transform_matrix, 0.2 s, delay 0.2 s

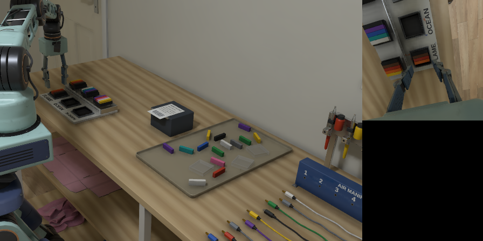R 378 608 830, 0 1 -100, -100 -8 0, 60. Base. Camera -224 -1047 1533, 54 71 -45, 81 -58 6
matrix: 0.083 -0.997 -0.004 0.378 -0.997 -0.083 0.008 0.608 -0.008 0.003 -1.000 0.830; gripper: 0.060
base: 0.000 0.000 0.000

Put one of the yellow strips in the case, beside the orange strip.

matrix: 0.140 -0.990 -0.002 0.400 -0.990 -0.140 0.010 0.568 -0.010 0.001 -1.000 0.893
